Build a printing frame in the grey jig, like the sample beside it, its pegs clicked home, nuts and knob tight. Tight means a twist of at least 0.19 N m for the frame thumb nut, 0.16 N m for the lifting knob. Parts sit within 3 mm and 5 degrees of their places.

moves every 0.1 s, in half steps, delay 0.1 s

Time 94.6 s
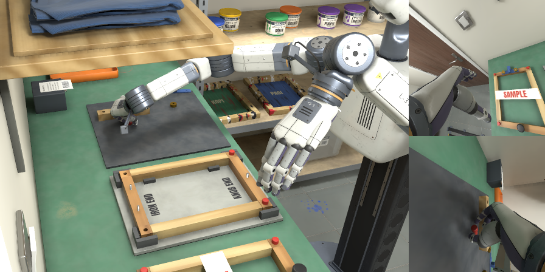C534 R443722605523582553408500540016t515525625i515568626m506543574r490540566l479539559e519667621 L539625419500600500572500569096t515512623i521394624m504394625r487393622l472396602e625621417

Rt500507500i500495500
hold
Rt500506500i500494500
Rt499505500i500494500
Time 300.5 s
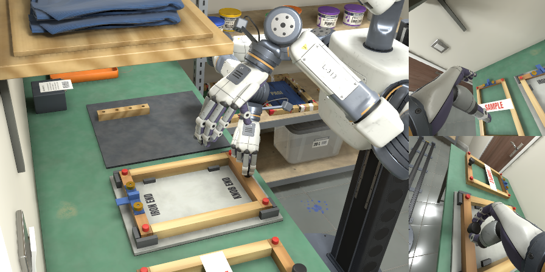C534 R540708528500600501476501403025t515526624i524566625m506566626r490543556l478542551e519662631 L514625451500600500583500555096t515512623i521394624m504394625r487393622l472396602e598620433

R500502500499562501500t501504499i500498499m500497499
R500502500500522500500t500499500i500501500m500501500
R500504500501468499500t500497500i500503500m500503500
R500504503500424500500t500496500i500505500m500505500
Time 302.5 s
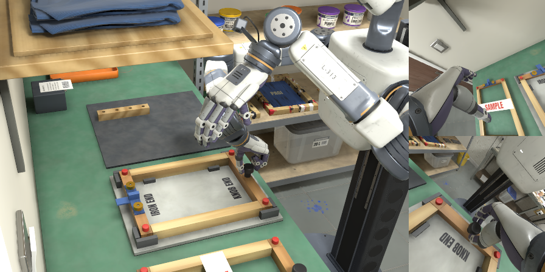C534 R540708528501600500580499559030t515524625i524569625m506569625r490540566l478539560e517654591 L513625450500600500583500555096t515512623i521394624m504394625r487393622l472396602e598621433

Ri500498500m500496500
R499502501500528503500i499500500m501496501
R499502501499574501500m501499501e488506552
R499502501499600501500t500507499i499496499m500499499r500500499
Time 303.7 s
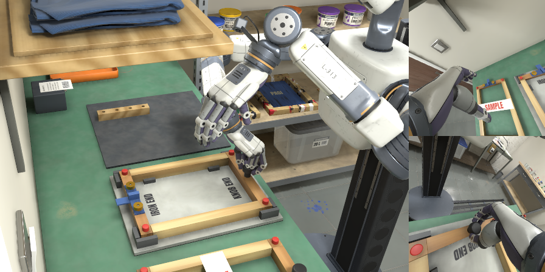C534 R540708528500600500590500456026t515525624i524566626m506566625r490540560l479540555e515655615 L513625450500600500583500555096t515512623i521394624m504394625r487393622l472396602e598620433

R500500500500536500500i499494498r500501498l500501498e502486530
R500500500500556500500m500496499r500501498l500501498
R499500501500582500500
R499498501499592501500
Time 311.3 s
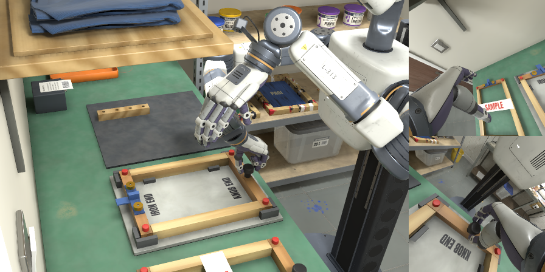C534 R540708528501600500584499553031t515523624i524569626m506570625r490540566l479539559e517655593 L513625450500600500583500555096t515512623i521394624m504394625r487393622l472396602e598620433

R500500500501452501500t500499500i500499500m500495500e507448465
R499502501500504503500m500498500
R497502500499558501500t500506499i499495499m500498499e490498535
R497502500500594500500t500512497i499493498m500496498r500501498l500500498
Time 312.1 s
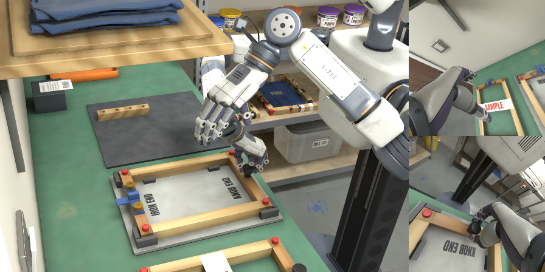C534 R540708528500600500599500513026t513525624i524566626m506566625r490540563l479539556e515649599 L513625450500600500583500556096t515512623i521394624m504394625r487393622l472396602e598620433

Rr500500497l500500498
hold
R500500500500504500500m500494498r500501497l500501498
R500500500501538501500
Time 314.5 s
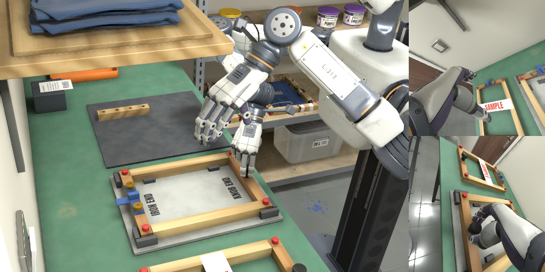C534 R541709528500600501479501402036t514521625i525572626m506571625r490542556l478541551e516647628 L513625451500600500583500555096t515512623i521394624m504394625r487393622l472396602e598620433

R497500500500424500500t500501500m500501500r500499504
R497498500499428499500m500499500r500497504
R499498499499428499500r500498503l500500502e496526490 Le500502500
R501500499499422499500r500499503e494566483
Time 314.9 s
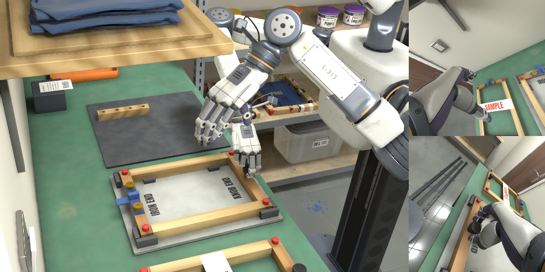C534 R540709528500600501530501405037t515521625i524573626m506573625r490539562l479539556e517640629 L513625450500600500583500555096t515512623i521394624m504394625r487393622l472396602e598620433

R501502501500408500500l500500502
R500502500500396500500r500500502l500500502
R500498497500390500500r500501501
R501500499500392500500r500501501
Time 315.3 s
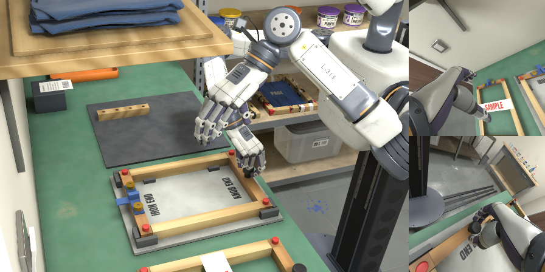C534 R540709528500600500582500443036t515521625i524573626m506572625r490539565l478539559e515651622 L513625451500600500583500555096t515512623i521394624m504394625r487393622l472396602e597621433

R501500501500390500500r500501501e498506402
R501502501500392500500e502492398
R500500500501392501500e507478400
R500502500501392501500t500506500i500493500m500495500
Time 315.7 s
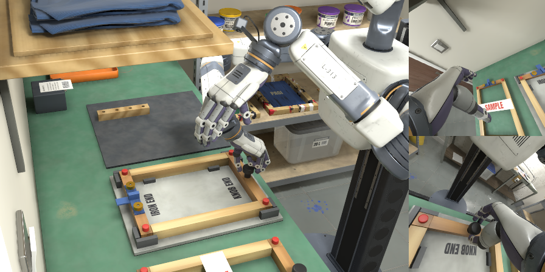C534 R540709528501600499599499516036t515521625i524573626m506572625r490540566l478539559e515654603 L513625451500600500583500555096t515512623i521394624m504394625r487393622l472396602e598620433

R499500499501392501500e515482416
R499500499501408501500t500506500i500493500m500495500e515468428
R500500500500448503500t500500499i500498500m500495500
R499500501500498503500t500503499i500496499m500499500e500476494
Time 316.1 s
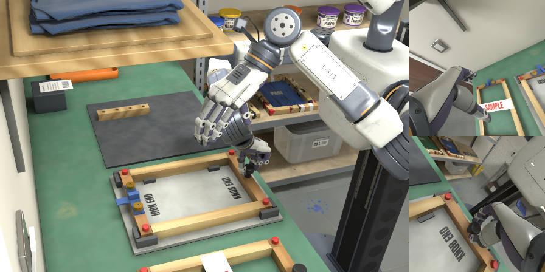C534 R540708528501600500567499574028t516525625i524568626m506567626r490540566l478539559e518649586 L513625450500600500583500555096t515512623i521394624m504394625r487393622l472396602e598620433

R499502501500552503500t500509498i499494498m500498499r500500499e492492531
R497500500501590501500t500515497i499492498m500496498r500500497l501500498
R499500501500606500500t502517496i498491498m500494497
R499500501500608500500r500500497l501501497
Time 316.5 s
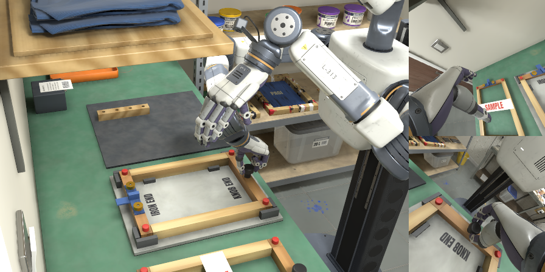C534 R540709528500600500591500542026t514525624i524566626m506566625r490540564l479539558e517648590 L513625450500600500583500555096t515512623i521394624m504394625r487393622l472396602e598620433

R500500500500608500500t504516496r500500497
R500500500499610499500m500494498r500500497l500500498e496496600
R499500501497608500500i499491497r500500497l500500498
R500500503499608501500
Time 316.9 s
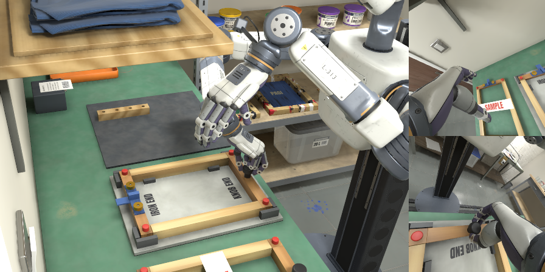C534 R540709528500600501595500468026t514526624i524566626m506566625r490540561l479540555e515649609 L513625450500600500583500555096t515512623i521394624m504394625r487393622l472396602e598621433

R501500501499604501500r500501497l500501498e509468579
R501500501499598501500
R500500500497584500500e510442538
R500500500499574501500r499501499l500501498
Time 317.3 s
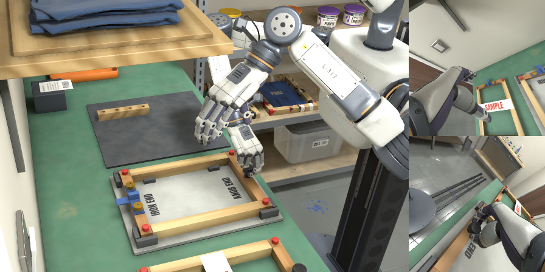C534 R540709528500600501551501414025t514526624i524566626m506566625r491541558l479541553e516643625 L513625450500600500583500556096t515512623i521394624m504394625r487393622l472396602e598620433

R501500501500568500500e506472514
R503500500501570499500e501524516
R503500500499574499500t504515496r500501499e499572518
R500500500500576500500e500592503
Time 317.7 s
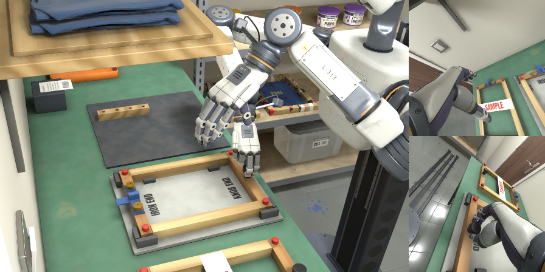C534 R540709528500600501504501400025t514526624i524566625m506566625r490542557l478542551e517638629 L513625450500600500583500555096t515512623i521394624m504394625r487393622l472396602e598621433

R500500500500586500500
R501500499500594500500t504512497i498492498m500495498
R501500499499568501500t501505499i499497499m500498499
R501500499500524503500t499499500i500501500m500501500
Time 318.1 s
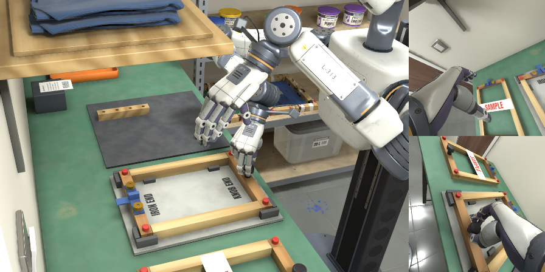C534 R540709528500600500448500415026t515526624i524567626m506566625r490542556l478542551e516653626 L513625450500600500583500555096t515512623i521394624m504394625r487393622l472396602e598621433

R500500500501468501500t500497500i500503500m500503500
R500502500503426500500t500496500i500505500m500505500
R499502501501412499500e506450540
R499500501500414500500r500499502l500499501
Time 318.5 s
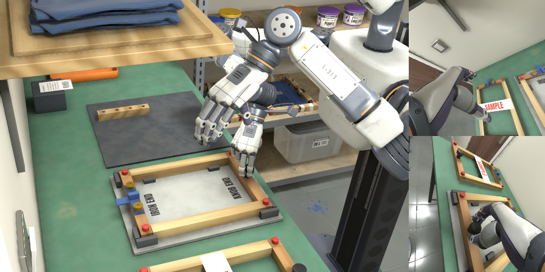C534 R540709528500600501473501404034t514522624i524571626m506571625r490542556l478542551e517652627 L513625451500600500583500555096t515512623i521394624m504394625r487393622l472396602e598621433

R497498500499426499500r500498506l501498505
R499498499499452499500t501500500r500500505l500499504
Rr500500503l500499503
Rr500500502l500500502
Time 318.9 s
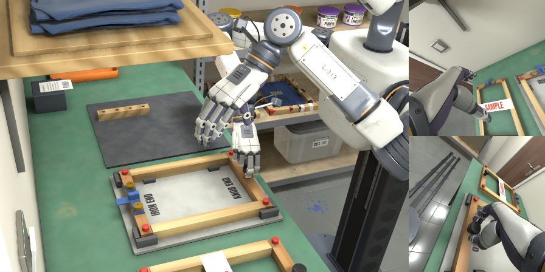C534 R540709528500600500516500401036t515521624i524572626m506572625r490541561l478540555e517645630 L513625450500600500583500555096t515512623i521394624m504394625r487393622l472396602e598621433

Rr500500502
Rr500500502l501500502
R500500500500484500500r500500502
R500500500500456500500r500500502l500500502
R500500500500434500500
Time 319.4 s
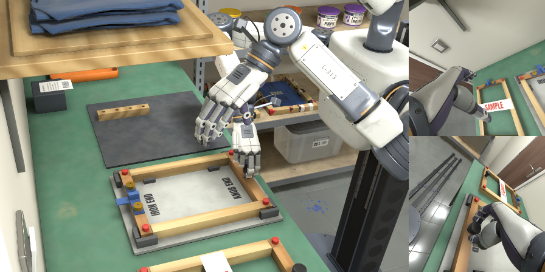C534 R540709528500600500519500402036t515521624i524572626m506572625r490541564l479539558e517645630 L513625450500600500583500555096t515512623i521394624m504394625r487393622l472396602e598621433

R500500500500420500500r500499501
R500500500500410500500r500499501
R500500500500402500500l501499501
R501500499500396500500
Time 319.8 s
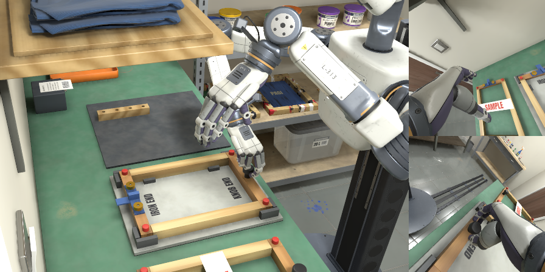C534 R540709528500600500566501425036t515521624i524572626m506572625r490540566l478540559e516650624 L513625450500600500583500555096t515512623i521394624m504394625r487393622l472396602e598621433

R501500499500392500500
R501500499500390500500e498506400
R499502499500392500500
R499500499501392501500e508492404
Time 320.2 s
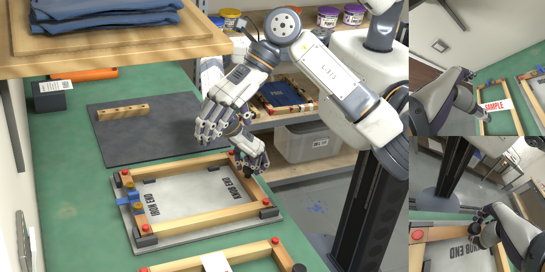C534 R540709528500600500599500490036t515521624i524572626m506572625r490540566l479539560e515654607 L513625450500600500583500555096t515512623i521394624m504394625r487393622l472396602e598621433

R500502500501392501500t500505500i500494500m500496500
R500500500500390503500e514472415
R497500500501412501500t500505500i500494500m500496500e512456436
R497500500501452501500t500499500i500494500m500496500
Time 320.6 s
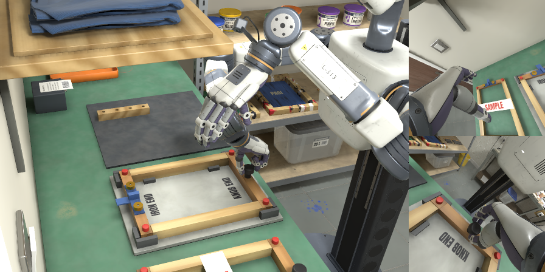C534 R541709528501600499579500561030t515524625i524568626m506569625r490540566l479539560e517652589 L513625450500600500583500556096t515512623i521394624m504394625r487393622l472396602e598621433

R499500501501504501500i499499500m500496501
R499502501500558503500t499504499i499497499m501500500e490500538
R497502500500594503500t500511498i499495499m500499499r500500498l500501498
R497502500500608500500t502516497i499493498m500496498r500500497l501500497
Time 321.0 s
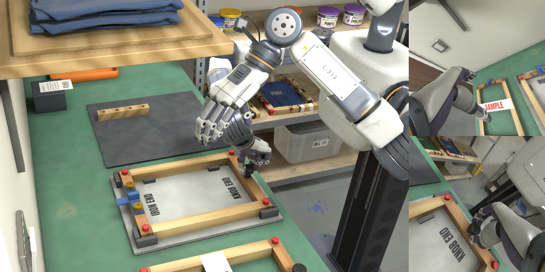C534 R541709528500600500576500565028t515523624i524566626m506566626r490540566l479539560e517649587 L514625450500600500583500555096t515512623i521394624m504394625r487393622l472396602e598621433

R500500500500610500500t503515496i499492497m500493497r500500497l501500497
R500500500500610500500r500500497l501500497
R500500500499608501500t504514497r500500497
R499500501499608501500i498492498m499494498r500500497l500500498e503492602
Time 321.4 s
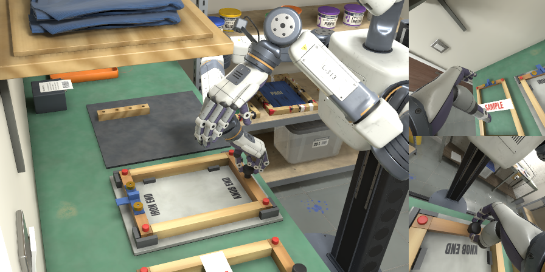C534 R540709528500600501600500494026t514526624i524566625m507567625r490540562l479539556e515651605 L513625450500600500583500555096t515512623i521394624m504394625r487393622l472396602e598621433

R499500501497606500500r500500497l500500498e507478592
R499500501497604500500
R501500501497598500500i499491498r500501497l500501498e509458562
R500500500499586499500
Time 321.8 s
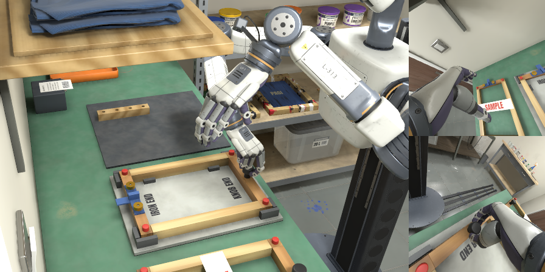C534 R540709528500600501570501428026t515526624i524567625m506567625r491540559l479539554e516648623 L514625450500600500583500556096t515512623i521394624m504394625r487393622l472396602e598620433

R501500501499576499500
R501500501500574500500t503513497r499501499l500501499e506504520
R503500500501576501500t502510498i499493499m500496499e504552518 Le496506504
R500500500500578500500r499501499l500501499e506590508
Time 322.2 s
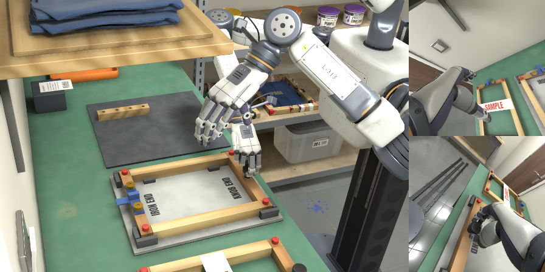C534 R540709528500600501520501402026t515526624i524566626m506567625r490541557l479540552e517642629 L514625450500600500583500555096t515512623i521394624m504394625r487393622l472396602e598620433

R500502500499586501500t503512497i498492498m500495498r500502499e506600491
R500502500499600501500t504514497m500494498
R500500500500584500500t502507499i499496499m500497499r500501500
R500500500500544500500t499500500i501500500m500500501r500499500
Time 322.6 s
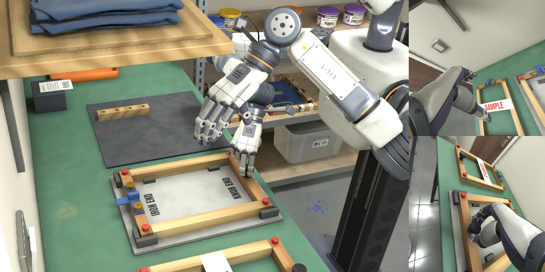C534 R540709528500600500460500408026t515526624i524566626m506567625r490543556l478541551e518660628 L513625451500600500583500555096t515512623i521394624m504394625r487393622l472396602e598621433

R500502500501490501500t500498500i501502500m500503500
R500502500501438501500t500496500i500504500m500505500r500499500
R501502501503410500500t500495500i499507500m500506500r500499502l500499501e503460548
R499500501500408500500t500498500i499505500m500503500r500499506l500499503e502450533
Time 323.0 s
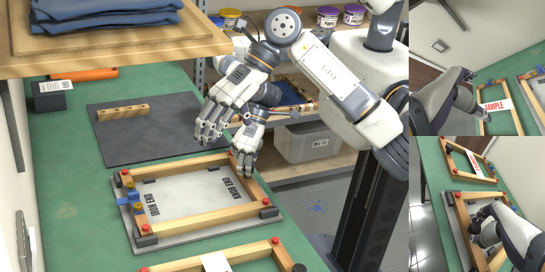C534 R540709528500600501460500408031t515523625i525569626m506570625r490542556l478541551e518660628 L513625450500600500583500555096t515512623i521394624m504394625r487393622l472396602e598621433

R499498499499414499500i500502500l501497504
R499498499499416499500l501499505
R499498499499416499500r500500502
R499500499499414499500i500499499r500500502l500500503
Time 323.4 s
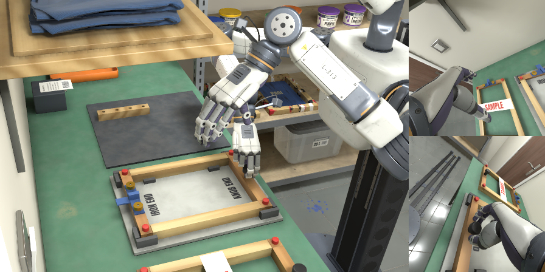C534 R540709528500600501521501402037t515521625i524573626m506573625r490541562l479539555e518652631 L513625450500600500583500555096t515512623i521394624m504394625r487393622l472396602e598621433

R500500500500406500500r500500502
R500500500500398500500r500500502l500500502
R501500499500394500500r500500502
R501500499500392500500e493510408
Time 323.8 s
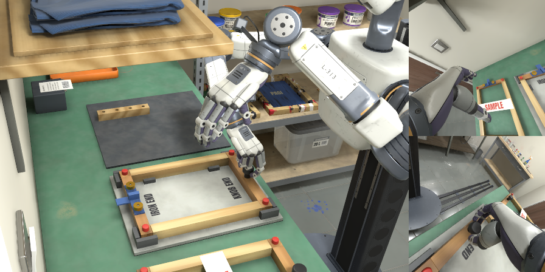C534 R540709528499600500576501435037t515521625i524572625m506573625r490541564l479539559e516656622 L513625451500600500583500555096t515512623i521394624m504394625r487393622l472396602e598621433

R501500499500392500500
R500500500500392500500e500484401
R500502500500392500500
R500500500501392501500t500506500i500496500m501495500e509476405
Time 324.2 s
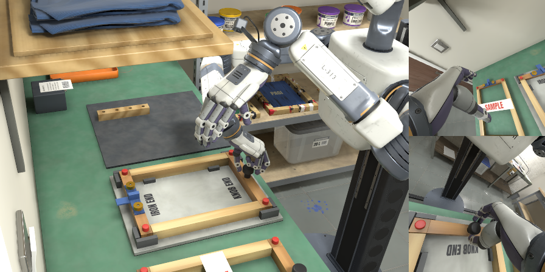C534 R540709528500600499600500505037t515521625i524572625m506573625r490541566l478539559e515657603 L513625450500600500583500555096t515512623i521394624m504394625r487393622l472396602e598621433

R500500500501392501500e512466414
R499500499501404501500t500506500i500496500m500495500e514444424
R500500500501444501500t500499500i500496501m500495500e510450456 Le500496500
R499500501501492501500t500502499i499500500m500499499e501466490
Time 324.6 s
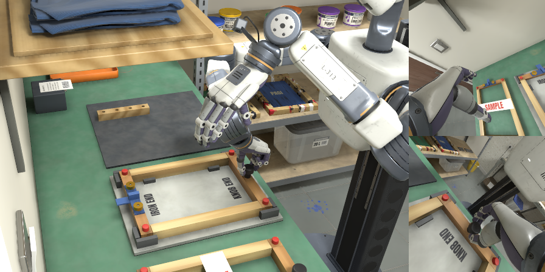C534 R540709528501600500571500571029t515525625i524569625m506568626r490541566l478539559e518650586 L513625450500600500583500555096t515512623i521394624m504394625r487393622l472396602e597621433

R500502503499548501500t500508498i499498499m500498499e492494528
R499502501499588501500t500515496i499496498m500497498r500500497l501500497
R499502501500608500500t502517496i499494498m500494498
R499500501501598499500r500500497
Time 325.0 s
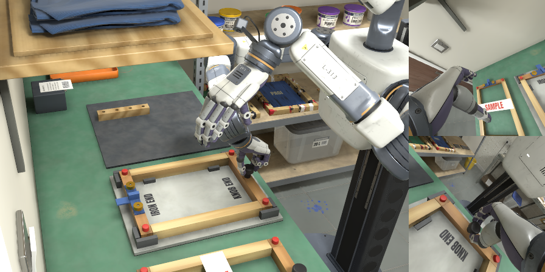C534 R540709528500600500585501553026t514526624i524568625m506567625r490541565l479539559e517647590 L513625450500600500583500555096t515512623i521394624m504394625r487393622l472396602e598620433

R501500501500558500500t504514497m499493498r500500497l501500498
R501500501500522500500i499494499l501500498
Rr500500497l500500498
Rm500494498l500500498
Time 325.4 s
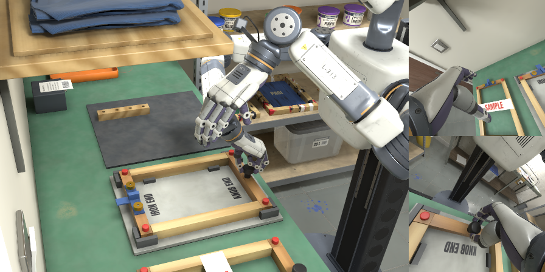C534 R540709528500600500599500511026t513527624i523568625m506567625r490541561l480539555e515649601 L513625450500600500583500555096t515512623i521394624m504394625r487393622l472396602e598620433

Rr500501497l500500498
R501500501500530500500
R501500501500572500500l500501499e496494566
R500500503500600500500t504515496r499501498l500501499 Le499502501
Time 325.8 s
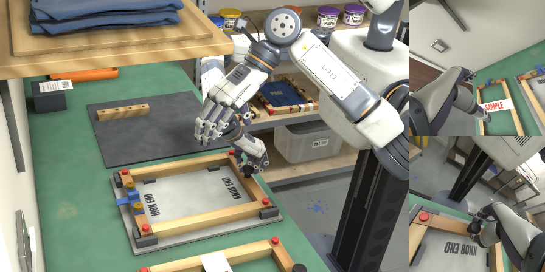C534 R540709528500600500600500504026t514526624i523568625m506566625r490541558l479539553e515649602 L513625450500600500583500555096t515512623i521394624m504394625r487393622l472396602e598620433

R500500503499608501500
R500500500499608501500
R501500501497610500500i499493498r500501499l500501499e512458576
R501500501499596499500e512438548
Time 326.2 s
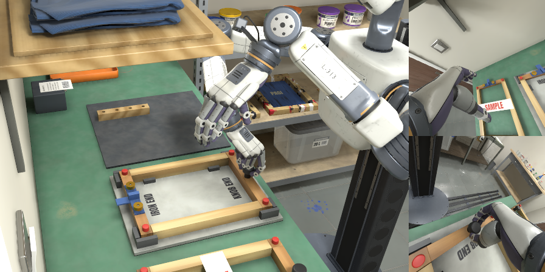C534 R540709528499600501578501437026t514527624i523568625m506567625r490542556l479540552e515645620 L513625450500600500583500555096t515512623i521394624m504394625r487393622l472396602e598621433

R500500500499578499500
R501500499500566500500
R503500500500564500500e504474510
R506500500500564500500e500526511
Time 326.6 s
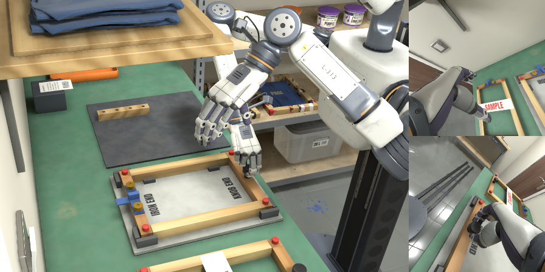C534 R540709528500600501529501404025t515527624i523568625m506567625r490543556l478541551e517633626 L513625450500600500583500555096t515512623i521394624m504394625r487393622l472396602e598621433

R503500500500568500500e496574518
R501500499499572501500e494590506
R501500499499586501500
R501500499499590501500t502511498i500495499m500496499
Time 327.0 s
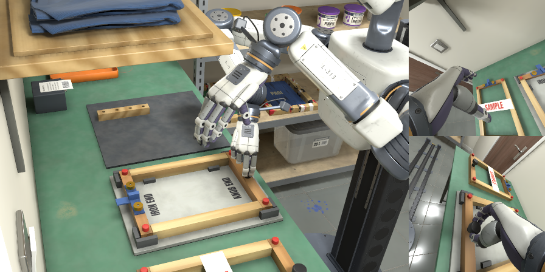C534 R540709528500600501483501402025t514527624i523568625m506567625r490543556l478541551e517643629 L513625451500600500583500555096t515512623i521394624m504394625r487393622l472396602e598621433

R500500497499562501500t501504500i500498500m500498500
R500500497500520500500t500499500i500501500m500501500
R500502500503466500500t501497500i500503500m500503500
R501502501503424500500t501497500i500504500m500504500e506466542
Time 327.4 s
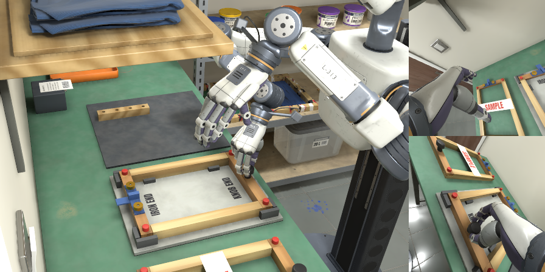C534 R540709528500600500444500417028t513525625i524568625m506567625r490543556l478541551e516650623 L513625450500600500583500555096t515512623i521394624m504394625r487393622l472396602e598621433

R499500501500412500500e507448538 Le500502500
R497498500499418499500i499500500
R499500499499426499500t500499500i500499500r500499501l500499501
R499500499499428499500i500499500m500501500r500497503l501498503
